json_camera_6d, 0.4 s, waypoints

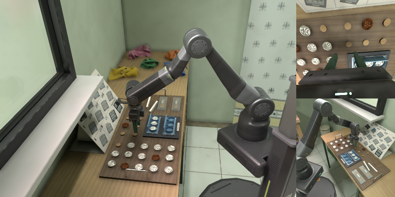R -57 147 1370, 5 84 54, 16 -54 83, 52. Base. Camera 938, -5 -84 -53
{"arm": {"position": [-0.057, 0.147, 1.370], "rotation": [-0.986, -0.044, 0.162, 0.160, -0.538, 0.828], "gripper": 0.052}, "base": [0.000, 0.000, 0.000]}

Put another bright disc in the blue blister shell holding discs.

{"arm": {"position": [-0.155, 0.230, 1.283], "rotation": [-0.986, -0.045, 0.160, 0.159, -0.534, 0.830], "gripper": 0.052}, "base": [0.000, 0.000, 0.000]}
